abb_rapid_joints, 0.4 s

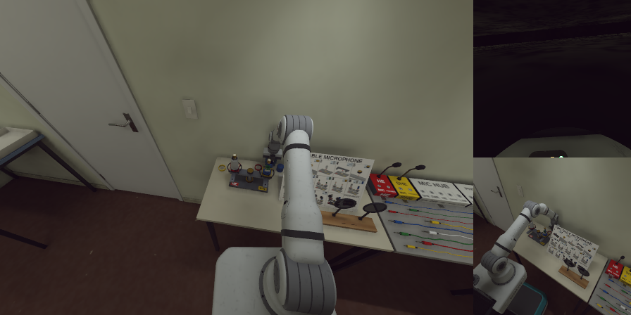R joints 6 64 74 0 41 3, 711 -66 54, 1 0 -100, -16 -99 0, 42. Torso joints 597. Base. Camera 4 151 849, 69 0 -72, 1 -100 0
MoveAbsJ [5.8,64.1,74.1,-0.1,41.2,3.3], vmax, fine, tool0;
g_MoveTo 42.5;
Set_torso [596.8];
Set_base [0.0,0.0,0.0];

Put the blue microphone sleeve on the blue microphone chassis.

MoveAbsJ [5.8,63.4,74.7,0.0,41.3,2.7], vmax, fine, tool0;
g_MoveTo 35.8;
